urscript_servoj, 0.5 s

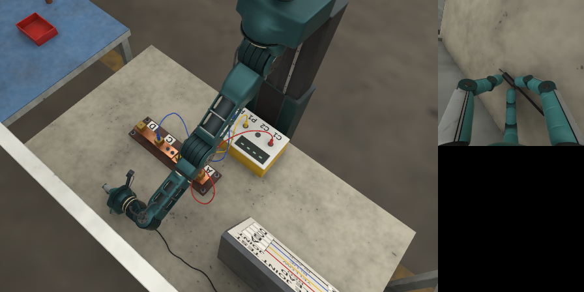R joints -3 45 26 -78 -84 -72, 600 -172 19, 5 -60 -80, -7 79 -60, 22, tips 0 -25 152, 14 8 152, -14 8 152. Torso joints 706. Base. Camera 678 353 1228, -36 -29 -89, -68 74 4
servoj([-0.0455, 0.7930, 0.4548, -1.3697, -1.4626, -1.2634])
rq_move(216)
set_thumb([0.000, -0.025, 0.152])
set_index([0.014, 0.008, 0.152])
set_middle([-0.014, 0.008, 0.152])
set_torso([0.706])
set_base([0.000, 0.000, 0.0000])

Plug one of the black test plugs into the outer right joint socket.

servoj([-0.0437, 0.7971, 0.4405, -1.3652, -1.4629, -1.2564])
rq_move(255)
set_thumb([0.000, -0.025, 0.153])
set_index([-0.004, -0.002, 0.141])
set_middle([0.003, -0.001, 0.141])
set_base([0.000, 0.000, 0.0003])
